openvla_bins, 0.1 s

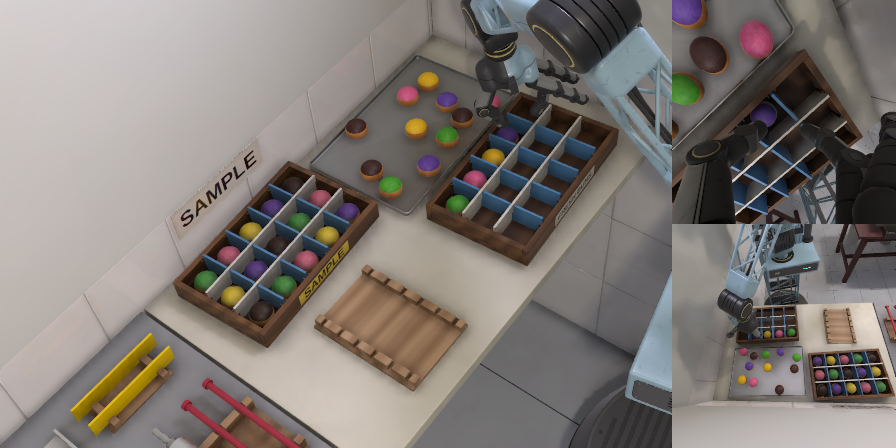R 364 -221 1965, 32 58 75, 93 -32 -16, 44, tips 0 -35 176, 30 123 159, 0 33 178, -30 123 159. Base. Camera 1508, -13 -63 -77

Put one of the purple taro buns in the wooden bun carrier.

131 128 128 129 133 124 75 128 128 128 128 128 128 128 128 128 128 128 128 128 128 128
